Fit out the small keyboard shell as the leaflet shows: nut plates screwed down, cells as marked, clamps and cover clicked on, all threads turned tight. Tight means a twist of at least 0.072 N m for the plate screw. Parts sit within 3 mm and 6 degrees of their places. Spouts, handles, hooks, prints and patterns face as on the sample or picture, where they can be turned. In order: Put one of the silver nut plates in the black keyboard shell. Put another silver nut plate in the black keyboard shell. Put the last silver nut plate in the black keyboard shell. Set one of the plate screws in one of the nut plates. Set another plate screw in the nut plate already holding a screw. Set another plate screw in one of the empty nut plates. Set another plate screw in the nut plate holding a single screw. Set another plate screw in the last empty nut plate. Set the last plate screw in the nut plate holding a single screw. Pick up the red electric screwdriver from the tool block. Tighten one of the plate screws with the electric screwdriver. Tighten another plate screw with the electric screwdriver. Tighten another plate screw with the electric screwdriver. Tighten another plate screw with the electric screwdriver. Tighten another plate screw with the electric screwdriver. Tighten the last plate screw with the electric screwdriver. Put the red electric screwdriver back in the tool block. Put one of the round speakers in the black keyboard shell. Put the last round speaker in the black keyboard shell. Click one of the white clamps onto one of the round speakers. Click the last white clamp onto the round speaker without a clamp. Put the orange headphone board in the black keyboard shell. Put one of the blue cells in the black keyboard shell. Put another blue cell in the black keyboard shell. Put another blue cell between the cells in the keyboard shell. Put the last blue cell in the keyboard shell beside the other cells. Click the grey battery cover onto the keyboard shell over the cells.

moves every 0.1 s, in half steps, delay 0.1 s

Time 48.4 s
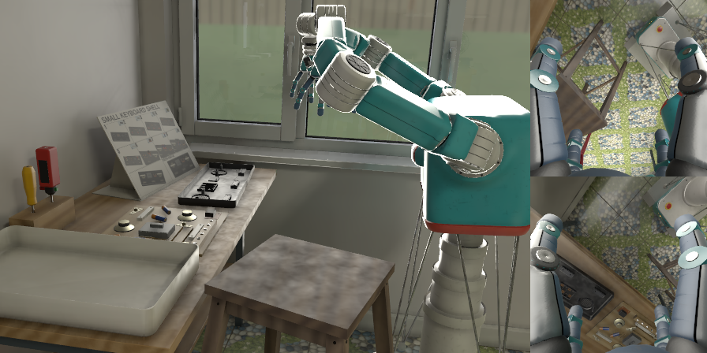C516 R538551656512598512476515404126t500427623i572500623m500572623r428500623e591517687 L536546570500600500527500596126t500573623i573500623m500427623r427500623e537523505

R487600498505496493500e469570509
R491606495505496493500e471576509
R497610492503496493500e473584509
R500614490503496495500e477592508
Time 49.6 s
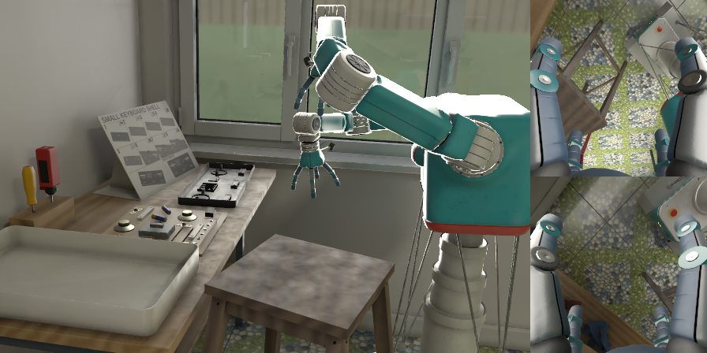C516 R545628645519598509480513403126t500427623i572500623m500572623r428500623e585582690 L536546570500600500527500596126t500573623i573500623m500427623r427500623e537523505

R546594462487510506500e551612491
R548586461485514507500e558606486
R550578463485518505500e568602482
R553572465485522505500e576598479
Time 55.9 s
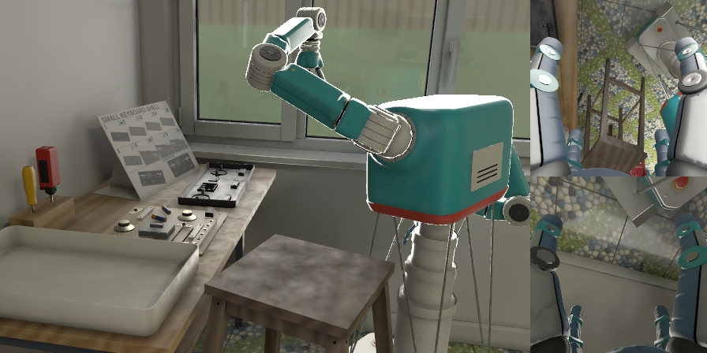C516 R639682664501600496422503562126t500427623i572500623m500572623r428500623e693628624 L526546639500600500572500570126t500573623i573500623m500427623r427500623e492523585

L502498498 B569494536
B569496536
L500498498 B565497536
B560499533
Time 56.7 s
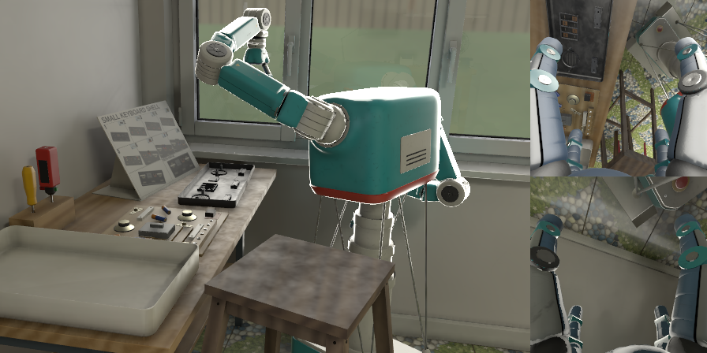C516 R600682700501600496418503557126t500427623i572500623m500572623r428500623e659628663 L488546668500600500567500574126t500573623i573500623m500427623r427500623e460523610

L504496497 B512502513
L504496497
hold
R502498500
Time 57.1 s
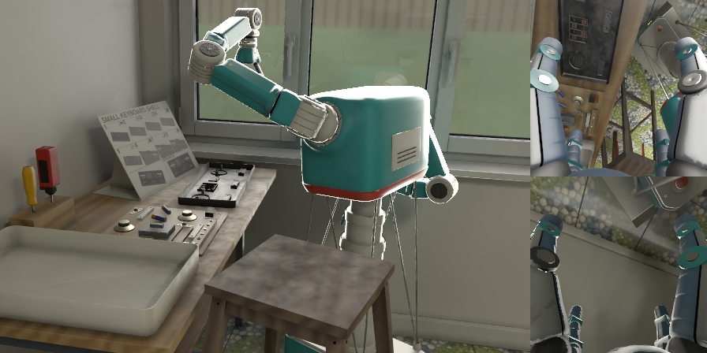C516 R596682704501600496416503555126t500427623i572500623m500572623r428500623e656628666 L484546669500600500565500576126t500573623i573500623m500427623r427500623e458523610

hold
hold
hold
L486508488500502500500t500493500i493500500m500507500r507500500e494500479 B500500500
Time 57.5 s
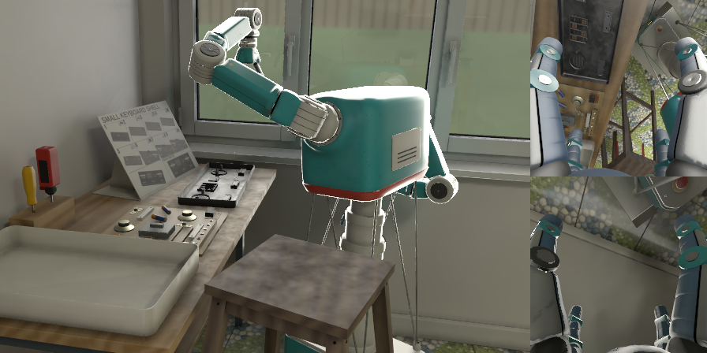C516 R596682704501600496416503554126t500427623i572500623m500572623r428500623e656628667 L485546669500600500565500576126t500573623i573500623m500427623r427500623e458523610

L466518478500506500500t500488500i488500500m500512500r512500500e490498455
L447528464500510500500t500489500i489500500m500511500r511500500e489494435
L438534458500512500500t500491500i489500500m500511500r511500500e491494422
L433540451500514500500t500494500i489500500m500511500r511500500e489508423
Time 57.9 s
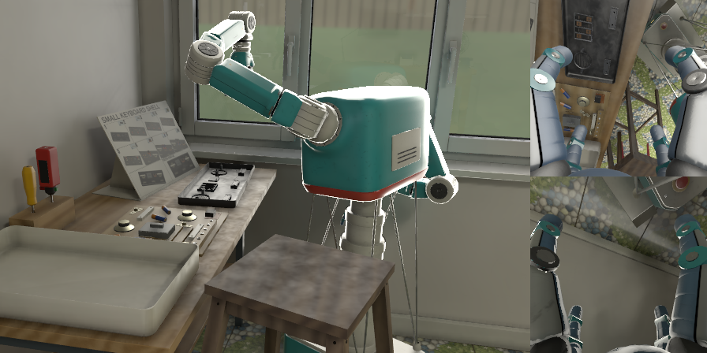C516 R596682704501600496416503554126t500427623i572500623m500572623r428500623e656628667 L476551664500600500569500572108t500561623i561500623m500439624r439500623e456522597

L428542449500514500500t500495500i489500500m500511500r511500500
L427542452500514500500t500495500i489500500m500511500r511500500
L427542452500514500500t500494500i489500500m500511500r511500500
L426542450500514500500t500492500i489500500m500511500r511500500
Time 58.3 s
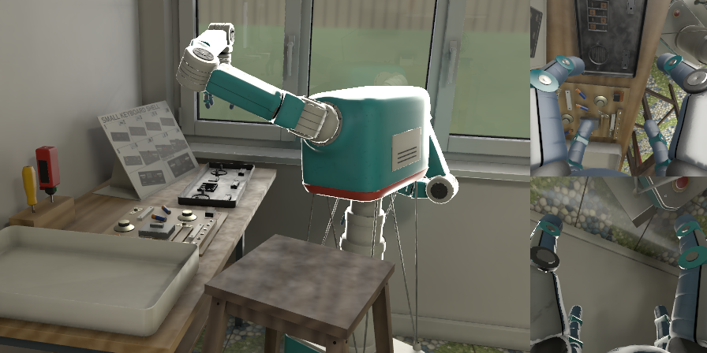C516 R596682704501600496416503554126t500427623i572500623m500572623r428500623e656628667 L462559655500600500575500566091t500554624i549500624m500451624r451500624e454526587

L426542450500512500500t500492500i494500500m500506500r506500500
L429542451500512502500t500491500i495500500m500505500r505500500
L429542451500514502500t500492500i496500500m500504500r504500500
L429542451500514500500t500497500i493500499m500507499r507500499e506516454
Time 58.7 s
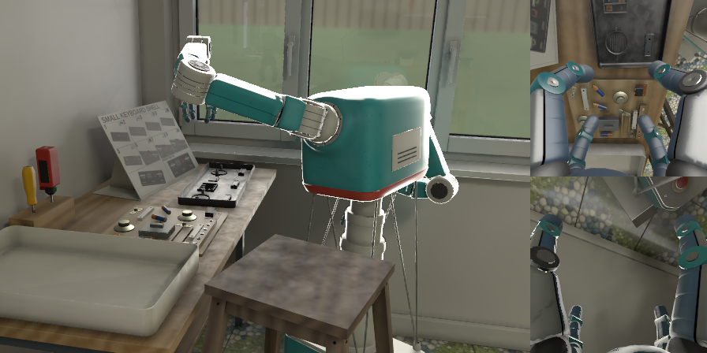C516 R596682704501600496416503554126t500427623i572500623m500572623r428500623e656628667 L445570643500600500582500557069t500543624i539500624m500461624r461500624e453534572

L427542452500514500500t500484496i474500492m500526492r526500492
L427540452500514500500t500496499i496500499m500504499r504500499
L428542449500514502500t500499500i506500501m500494501r494500501
L429544451500514502500i513500503m500487503r487500503
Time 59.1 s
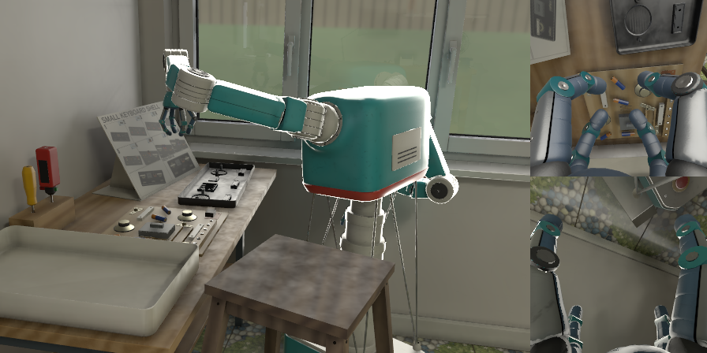C516 R596682704501600496416503554126t500427623i572500623m500572623r428500623e656628667 L429580632501600500588500548046t500534622i526500621m500474621r474500621e454538565

L429544451500514500500
L431548453500514500500
L433550455500514502500
L442554459500514502500
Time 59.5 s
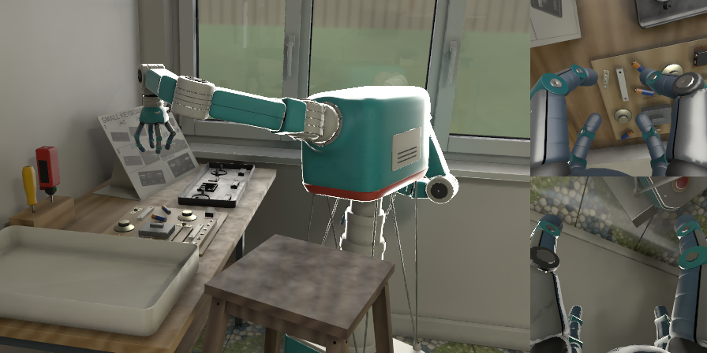C516 R596682704501600496416503554126t500427623i572500623m500572623r428500623e656628667 L415589623501600500592499540059t500536623i536500623m500464623r464500623e454541563

L452556468500512500500
L466546478500508500500
L477534486500506502500
L490516492
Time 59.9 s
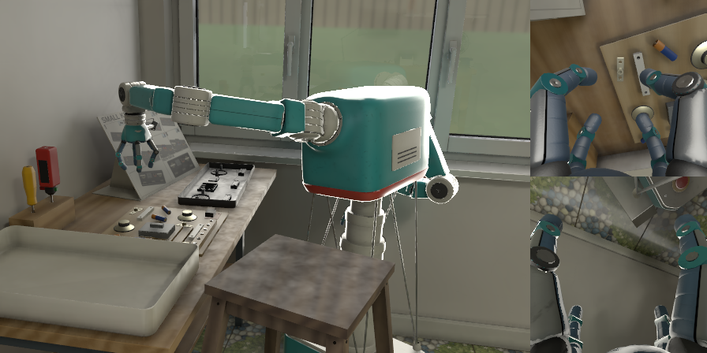C516 R596682704501600496416503554126t500427623i572500623m500572623r428500623e656628667 L404601615500600500595500531060t500536623i537500623m500463623r463500623e453547563

hold
L502498500500500500500
hold
hold
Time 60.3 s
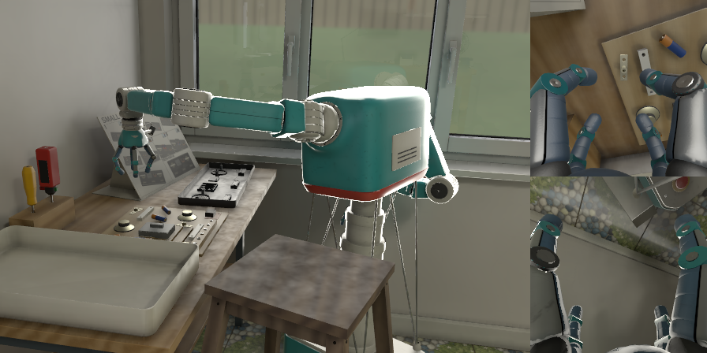C516 R596682704501600496416503554126t500427623i572500623m500572623r428500623e656628667 L403603615500600500595500530060t500536623i537500623m500463623r463500623e453547563

L500496500
L500502498t500492500i492500500m500508500r508500500
L501512494t500488500i488500500m500512500r512500500
L503520491t500488500i488500500m500512500r512500500
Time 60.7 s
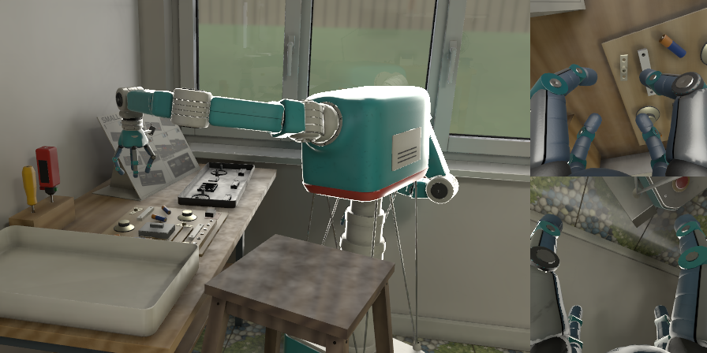C516 R596682704501600496416503554126t500427623i572500623m500572623r428500623e656628667 L403603615500600500595500530057t500535623i535500623m500465623r465500623e453547563

L502522489t500489500i488500500m500512500r512500500
L503526491t500491497i486500495m500514495r514500495
L503532491t500498500i497500500m500503500r503500500
L501538492500498500500t500494498i491500497m500509497r509500497
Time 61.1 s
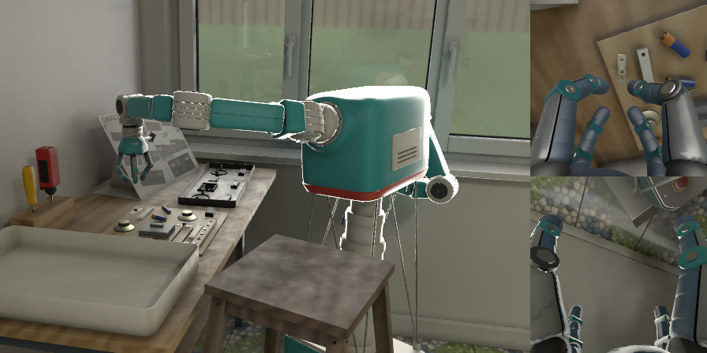C516 R596682704501600496416503554126t500427623i572500623m500572623r428500623e656628667 L403609613500600500595500530026t500520622i520500622m500480622r480500622e453549561

L501540492t500483491i477500487m500523487r523500487
L501534494t500498499i496500499m500504499r504500499
L501524496t500493496i489500494m500511494r511500494
L502518498t500509505i512500506m500489506r488500506
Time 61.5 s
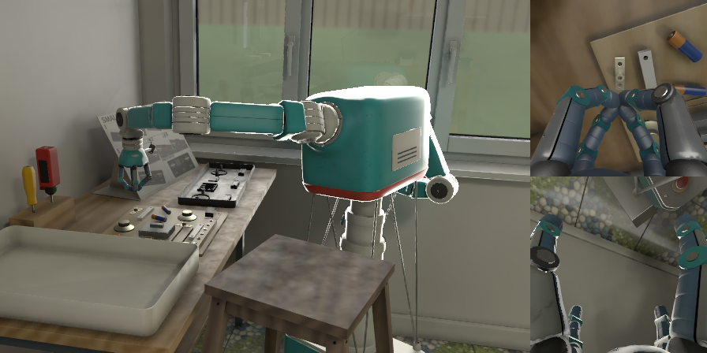C516 R596682704501600496416503554126t500427623i572500623m500572623r428500623e656628667 L403617611500600500595500531004t500509618i507500617m500492617r493500617e453552561

L502516498
L502512498
hold
hold
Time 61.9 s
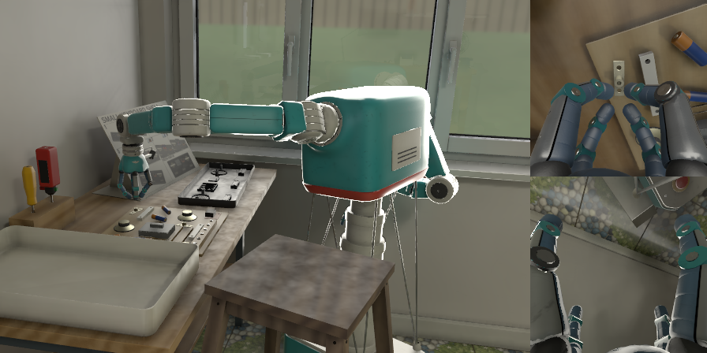C516 R596682704501600496416503554126t500427623i572500623m500572623r428500623e656628667 L403621611500600500595500531021t500517622i517500622m500483623r483500622e453553561

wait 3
L500496500
L500494500
hold
hold
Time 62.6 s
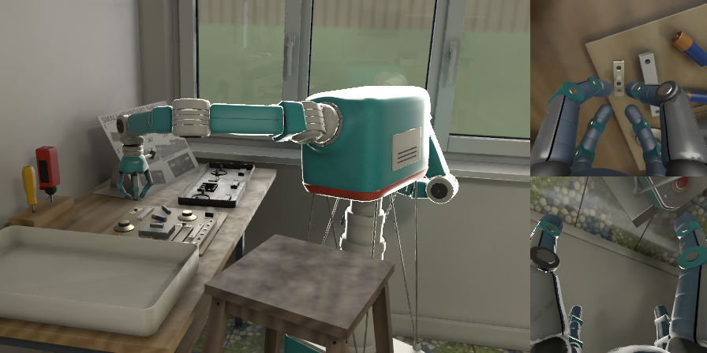C516 R596682704501600496416503554126t500427623i572500623m500572623r428500623e656628667 L403621611500600500595500531023t500518623i519500623m500482623r481500623e453553561

hold
L502514498500498500500
L502528498
L500532498500498500500
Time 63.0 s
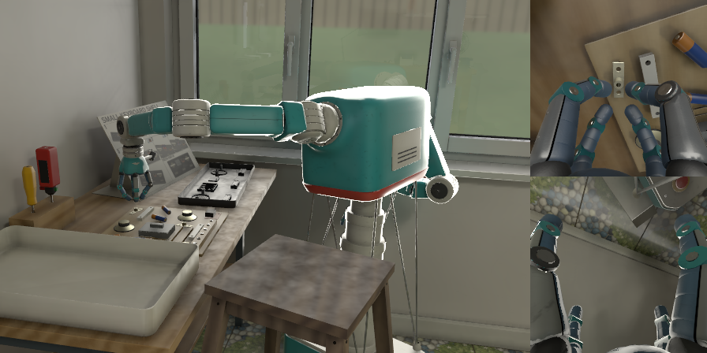C516 R596682704501600496416503554126t500427623i572500623m500572623r428500623e656628667 L403623611500600500595500532023t500518623i519500623m500482623r481500623e453554561

L500526500
L502522500
L502520498
hold
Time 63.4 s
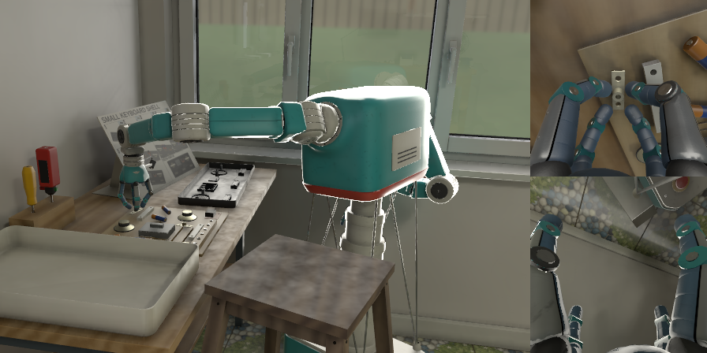C516 R596682704501600496416503554126t500427623i572500623m500572623r428500623e656628667 L403629611500600500595500532023t500518623i519500623m500482623r481500623e452556561

L500502500
hold
hold
Lt500497500i497500500m500504500r503500500
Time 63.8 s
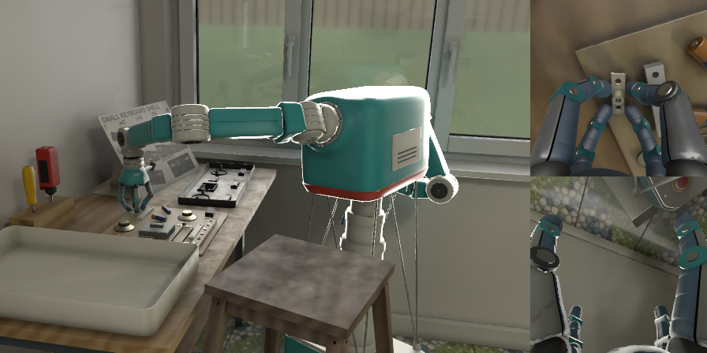C516 R596682704501600496416503554126t500427623i572500623m500572623r428500623e656628667 L403630611500600500595500532023t500518623i519500623m500482623r481500623e452557562

Lt500496500i496500500m500505500r504500500
Lt500496500i496500500m500505500r504500500
Lt500496500i496500500m500505500r504500500
Lt500496500i496500500m500505500r504500500
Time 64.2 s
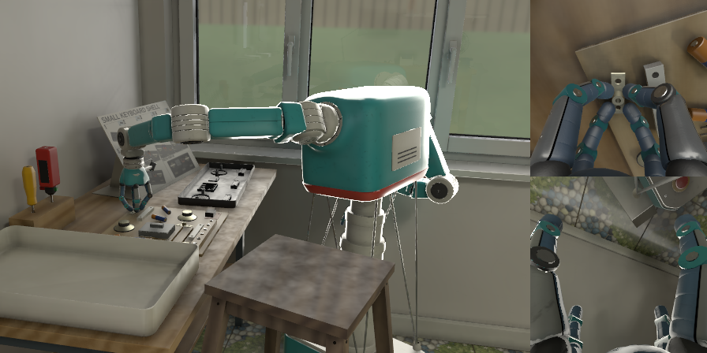C516 R596682704501600496416503554126t500427623i572500623m500572623r428500623e656628667 L403630611500600500595500532014t500514623i515500623m500487623r485500623e452557562

Lt500496500i496500500m500505500r504500500
Lt500496500i495500500m500506499r505500500
Lt500501500i495500500m500501499r505500500
Li500500499r503500500
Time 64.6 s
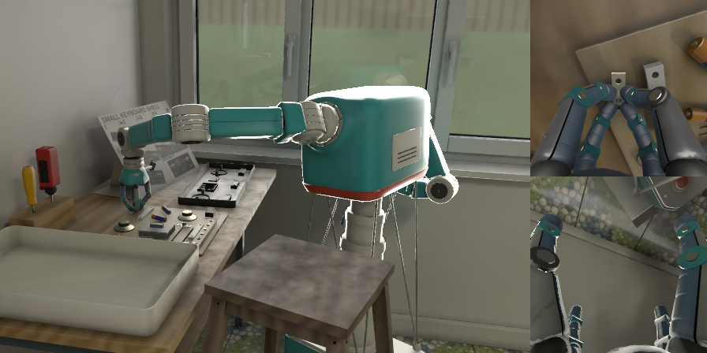C516 R596682704501600496416503554126t500427623i572500623m500572623r428500623e656628667 L403630611500600500595500532009t500511624i512500624m500489624r489500623e452557562

Lt500493497i492500496m500510495r508500496
Lt500487494i484500490m500518490r515500490
Lt500484491i478500486m500523485r521500485
Lr520500486
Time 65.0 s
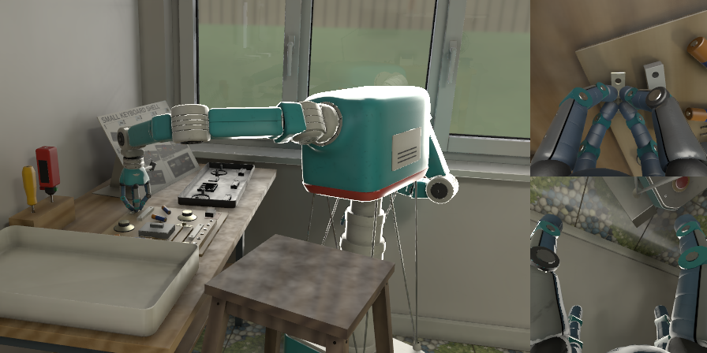C516 R596682704501600496416503554126t500427623i572500623m500572623r428500623e656628667 L403630611500600500595500532007t500510623i511500623m500490623r491500623e452557562

Lm500522486r519500487
hold
Lr519500488
hold
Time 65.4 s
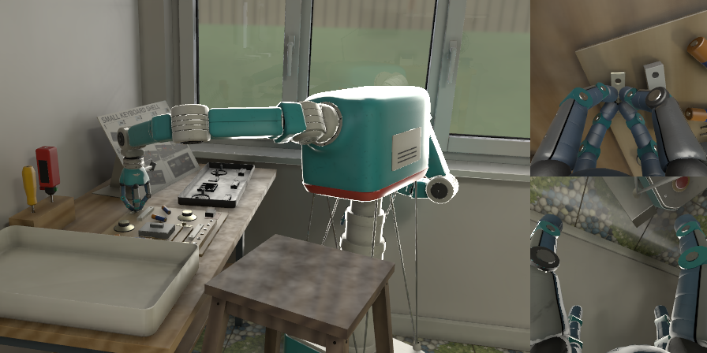C516 R596682704501600496416503554126t500427623i572500623m500572623r428500623e656628667 L403630611500600500595500532006t500510623i510500623m500491623r491500622e452557562

L500494500
L500482500
L502466500
L507446503500498500500
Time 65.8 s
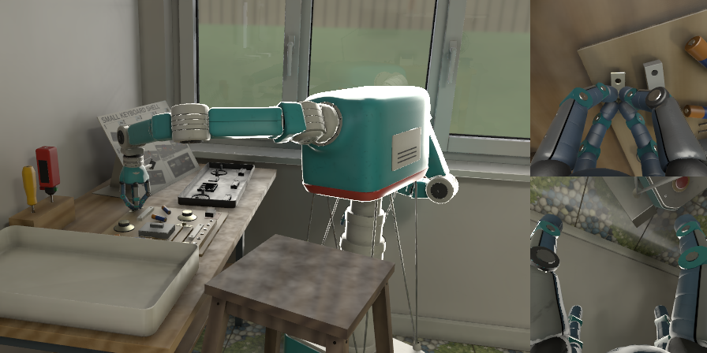C516 R596682704501600496416503554126t500427623i572500623m500572623r428500623e656628667 L403627611500600500595500532006t500510623i510500623m500491623r491500622e452556561

L517432507
L548448520500494500500
L577472533500488500500
L592492541500486498500
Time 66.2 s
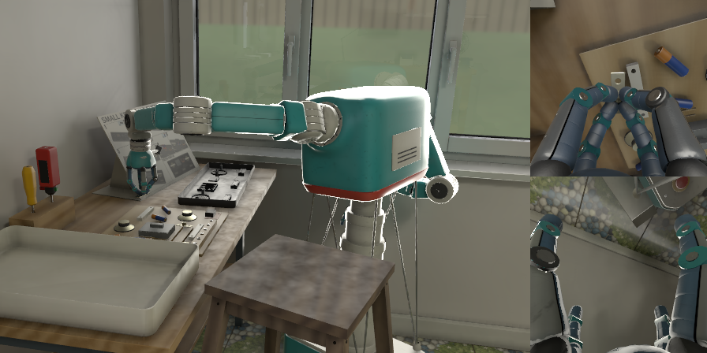C516 R596682704501600496416503554126t500427623i572500623m500572623r428500623e656628667 L413617615500600500593500537006t500510623i510500623m500491623r491500622e454551558

L595498544500488498500e504484497
L595502544500488500500r518500488e500490502
L597502542500486500500
L597502542500486498500
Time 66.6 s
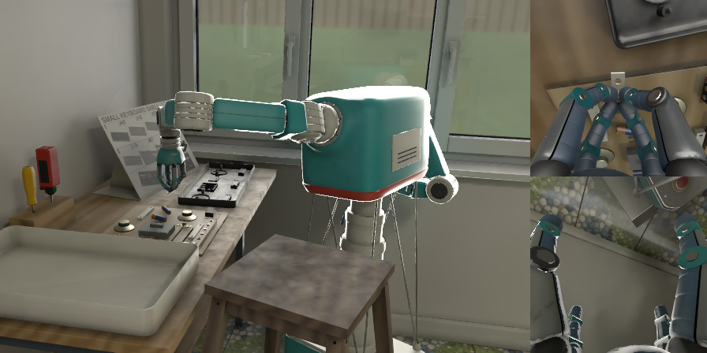C516 R596682704501600496416503554126t500427623i572500623m500572623r428500623e656629667 L431618623499600500590501545006t500510623i510500623m500491623r491500622e455549557

L597502544500486498500
L597502544500486498500
L595500543500486500500
L590500541500488500500
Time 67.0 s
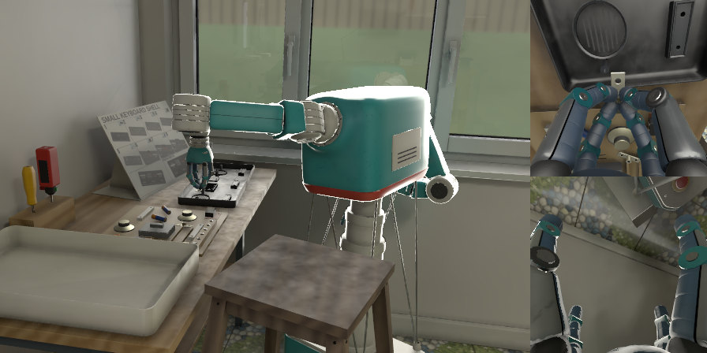C516 R596682704501600496416503554126t500427623i572500623m500572623r428500623e656628667 L454619634500600499584501555006t500510623i510500623m500491623r491500622e452551564

L584500538502488500500e484508549
L566500529502490498500t500485491i480499487m500523485r517499489
L544500519500494498500
L522498508
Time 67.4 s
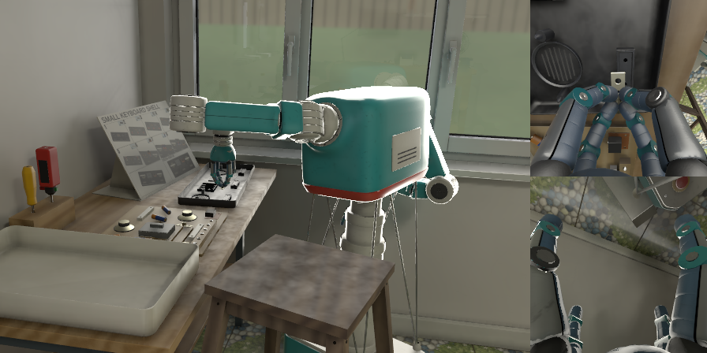C516 R596682704501600496416503554126t500427623i572500623m500572623r428500623e656629667 L469619641500600500580500560006t500510623i510500623m500491623r491500623e449553573

hold
L502498500
hold
L500500500
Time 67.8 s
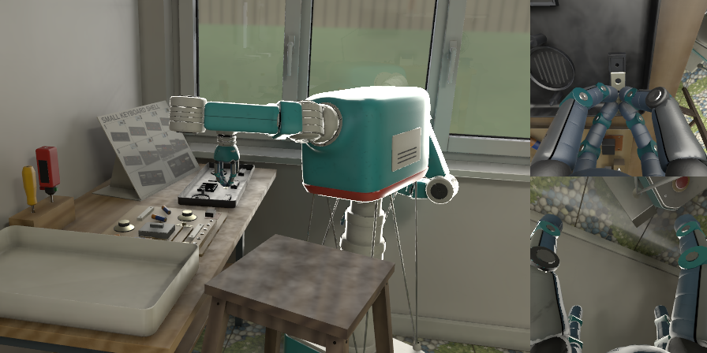C516 R596682704501600496416503554126t500427623i572500623m500572623r428500623e656629667 L470619641500600500580500560006t500510623i510500623m500491623r491500623e449553573

L500516502
L500532502500498500500
L500534500
L500528500
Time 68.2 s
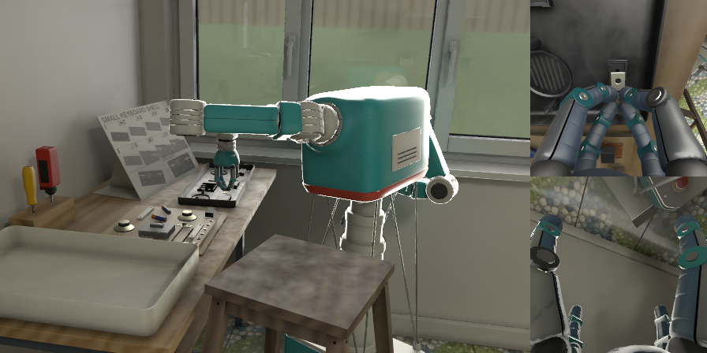C516 R596682704501600496416503554126t500427623i572500623m500572623r428500623e656629667 L470624641501600500579500561006t500510623i510500623m500491623r491500623e449555574

L500518500
L500512500500500502500i480499488r517499490
hold
L502500500
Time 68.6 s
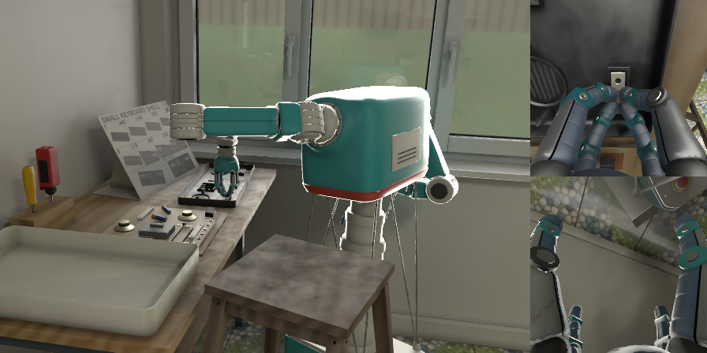C516 R596682704501600496416503554126t500427623i572500623m500572623r428500623e656629667 L469629641500600500579500561006t500510623i510500623m500491623r491500623e449558575

Li480499487r517499489
Li480499487r517499489
Lt500488493i485499491m500518489r513499492
Lt500496498i495500497m500506497r505500498
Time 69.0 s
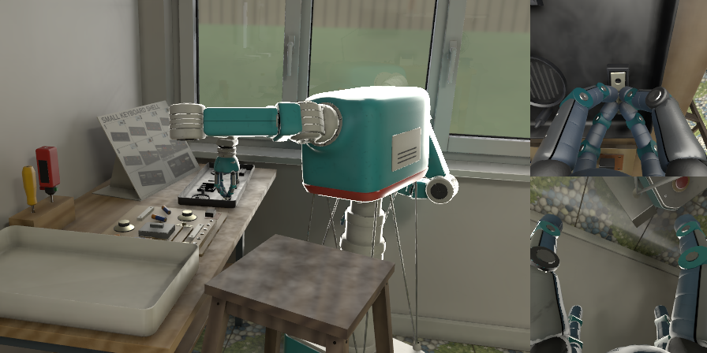C516 R596682704501600496416503554126t500427623i572500623m500572623r428500623e656629667 L469629641500600500579500561006t500510623i510500623m500491623r491500623e449558575

Lt500501500i501500500m500499500r499500500
Lt500502500i502500500m500498500r498500500
Lt500503500i503500500m500497500r497500500
Lt500504500i504500500m500496500r496500500
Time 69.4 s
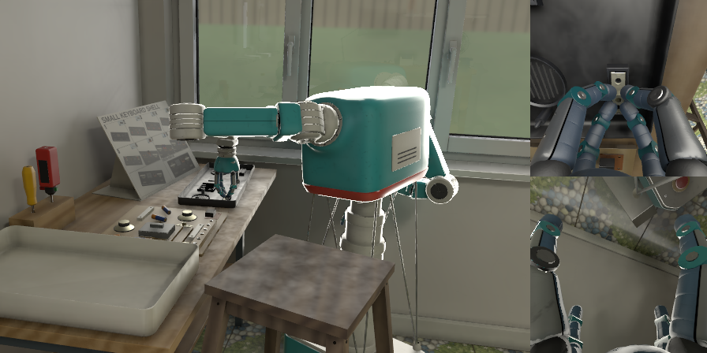C516 R596682704501600496416503554126t500427623i572500623m500572623r428500623e656629667 L469629641500600500579500561011t500512623i513500623m500488624r488500623e449558575

Lt500509500i509500500m500490500r490500500
hold
hold
hold
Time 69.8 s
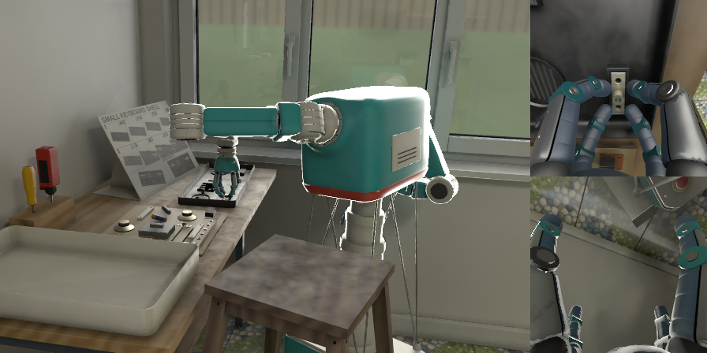C516 R596682704501600496416503554126t500427623i572500623m500572623r428500623e656629667 L469629641500600500579500561027t500521623i520500623m500480623r480500623e449558575

hold
hold
hold
hold
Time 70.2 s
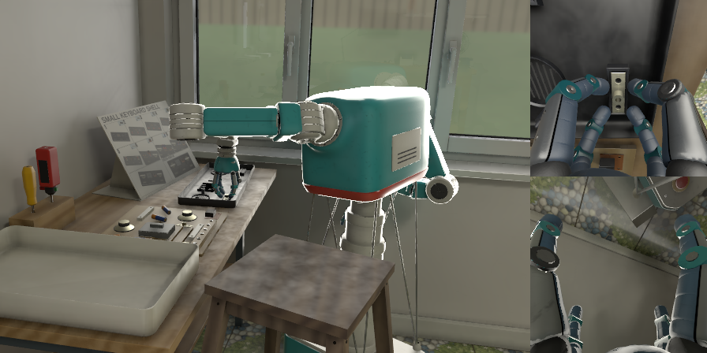C516 R596682704501600496416503554126t500427623i572500623m500572623r428500623e656629667 L469629641500600500579500561030t500522623i522500623m500478624r478500623e449558575

hold
L500496500
hold
hold
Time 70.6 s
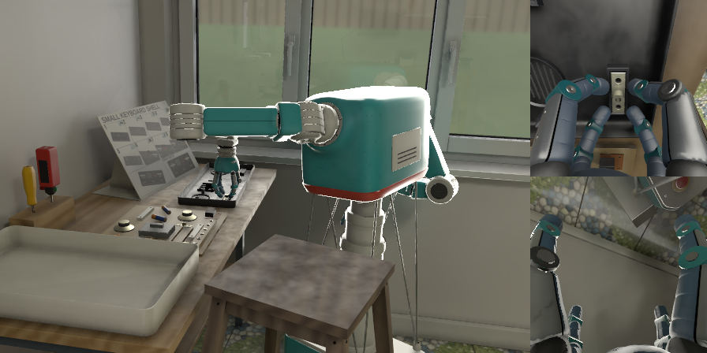C516 R596682704501600496416503554126t500427623i572500623m500572623r428500623e656629667 L469628641500600500579500561030t500522623i522500623m500478624r478500623e449558575

hold
L500480500
L499460496
L495446483500492500500
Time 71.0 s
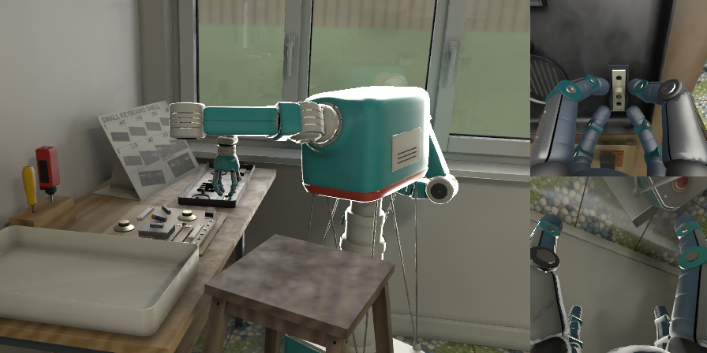C516 R596682704501600496416503554126t500427623i572500623m500572623r428500623e656629667 L469626641500600500579500561030t500522623i522500623m500478624r478500623e449558575

L488446466500482498500
L478466443500470498500
L469490426497462496500
L468500418497460496500
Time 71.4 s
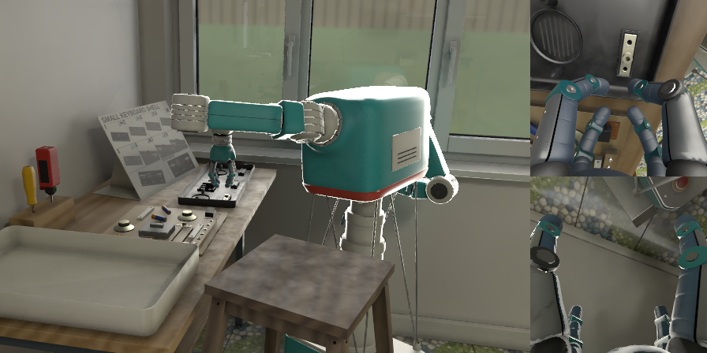C516 R596682704501600496416503554126t500427623i572500623m500572623r428500623e656629667 L465618630501600499565500576030t500522623i522500623m500478624r478500623e453549561

L468502420498460498500
L468502420496458499500
L468502418496458499500
L466502419496458499500
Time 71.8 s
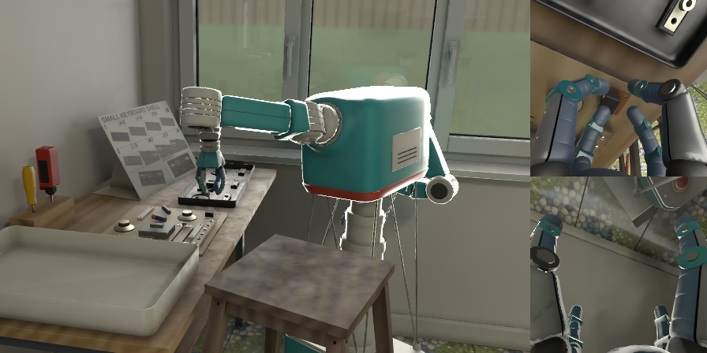C516 R596682704501600496416503554126t500427623i572500623m500572623r428500623e656629667 L459618615503600498542501591030t500522623i522500623m500478624r478500623e460545549

L466502419496458499500
L468502418496458499500
L468502418496458499500
L468500418496458499500
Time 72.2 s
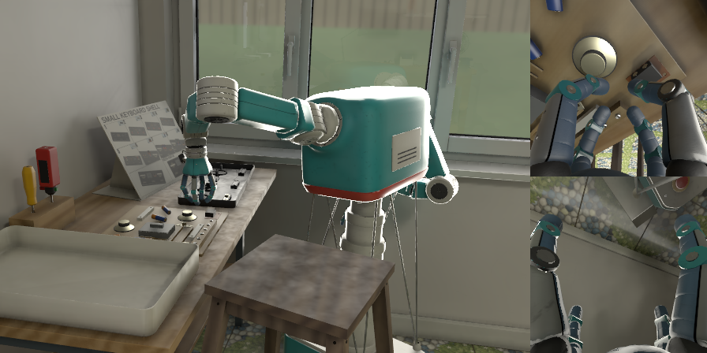C516 R596682704501600496416503554126t500427623i572500623m500572623r428500623e656629667 L452619597505600497512503599030t500522623i522500623m500478624r478500623e470538537

L468500420496460499500
L469502424496462499500
L472502430496464501500
L478500445496472501500
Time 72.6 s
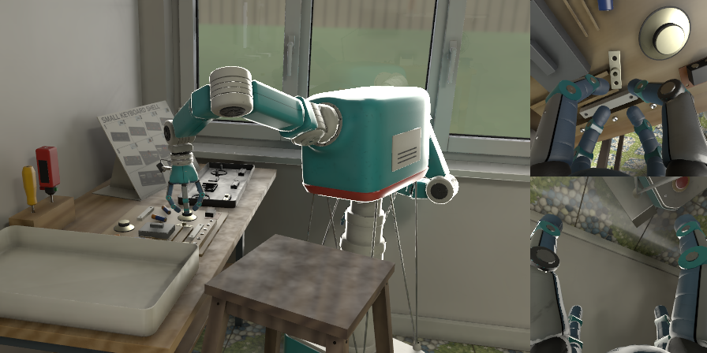C516 R596682704501600496416503554126t500427623i572500623m500572623r428500623e656629667 L445620580507600496482506598030t500522623i522500623m500478624r478500623e479533532

L485500462498482500500
L491500481498490500500
hold
hold
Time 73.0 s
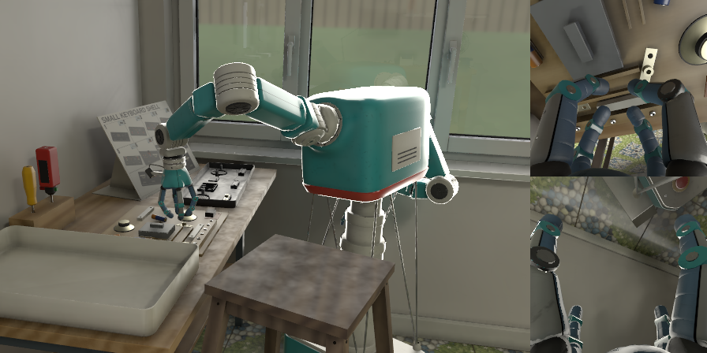C516 R596682704501600496416503554126t500427623i572500623m500572623r428500623e656629667 L442620573508600495470507595030t500522623i522500623m500478624r478500623e481531531

hold
hold
L502498512500510498500t500498499i497500499m500504499r503500499
L504498524499522496500t500493497i490500496m500511496r510500496
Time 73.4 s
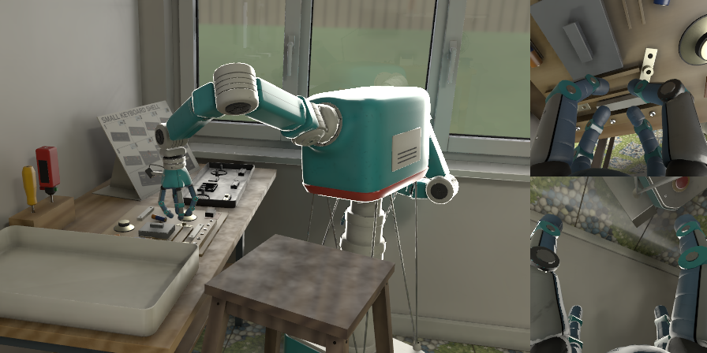C516 R596682704501600496416503554126t500427623i572500623m500572623r428500623e656629667 L442620574508600494473508596029t500521623i521500623m500479623r479500623e481532531

L505500532499530494500t500498499i497500499m500504498r503500499
L506500535499534494500t500494498i491500497m500509496r508500497
L505500532499530496500t500501501i501500501m500500501r499500501
L504500524499520496500t500496498i493500497m500507497r507500497
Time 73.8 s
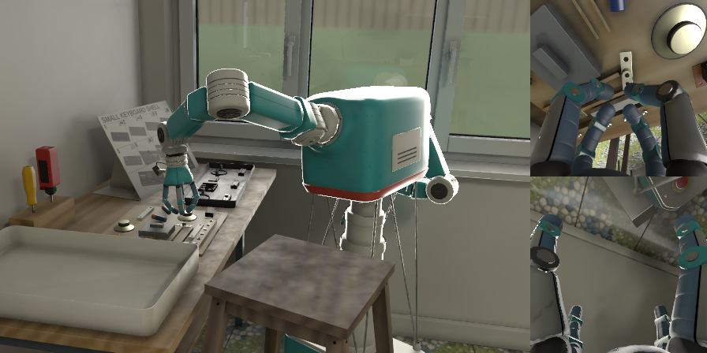C516 R596682704501600496416503554126t500427623i572500623m500572623r428500623e656629667 L443620580510599492493509599016t500516621i514500621m500487620r486500621e477534533

L504500511500510498500t500503502i505500503m500494503r495500503
hold
Li506500503
Lr498500501
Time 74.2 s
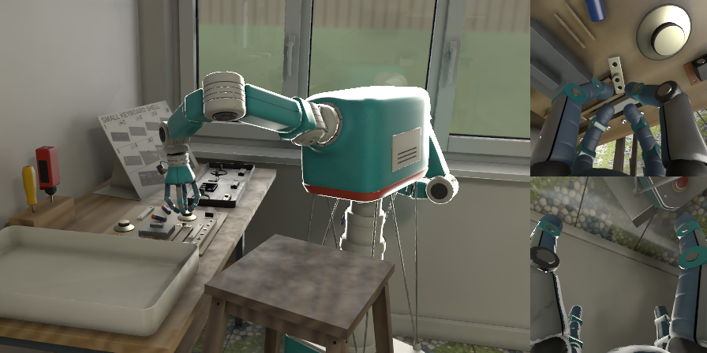C516 R596682704501600496416503554126t500427623i572500623m500572623r428500623e656629667 L444621582510599491500509600022t500518623i517500623m500483623r483500623e475536534

Li501500500
hold
L500502498502500502500t500495500i495500500m500505500r505500500
L500510498507500505500
L502516498510500510500t500495500i495500500m500505500r506500500
